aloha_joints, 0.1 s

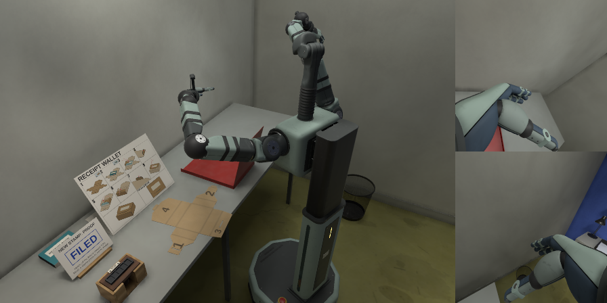R joints 167 -17 -35 77 55 -64 57, 392 -447 607, 49 -37 -79, -62 -79 -2, 81, tips 13 -10 103, 18 89 104, 3 90 105, -11 90 102. L joints 147 70 57 108 24 -29 29, 501 181 482, 1 -99 -10, -94 -4 34, 81, tips 13 10 103, 18 -89 104, 3 -89 105, -11 -90 102. Torso joints 734. Base. Camera -648 988 1061, 65 -52 -56, -64 -77 -3
[2.574, 1.230, 0.991, 1.882, 0.415, -0.500, 0.511, 1.00, 0.013, 0.010, 0.103, 0.018, -0.089, 0.104, 0.003, -0.089, 0.105, -0.011, -0.090, 0.102, 2.921, -0.293, -0.614, 1.338, 0.954, -1.119, 0.990, 1.00, 0.013, -0.010, 0.103, 0.018, 0.089, 0.104, 0.003, 0.090, 0.105, -0.011, 0.090, 0.102, 0.734, 0.000, 0.000, 0.000]

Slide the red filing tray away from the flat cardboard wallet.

[2.564, 1.229, 0.972, 1.879, 0.407, -0.501, 0.439, 1.00, 0.013, 0.008, 0.104, 0.018, -0.087, 0.105, 0.003, -0.086, 0.105, -0.011, -0.087, 0.102, 2.919, -0.294, -0.614, 1.336, 0.954, -1.120, 0.990, 1.00, 0.013, -0.010, 0.103, 0.018, 0.089, 0.104, 0.003, 0.090, 0.105, -0.011, 0.090, 0.102, 0.734, 0.000, 0.000, 0.000]
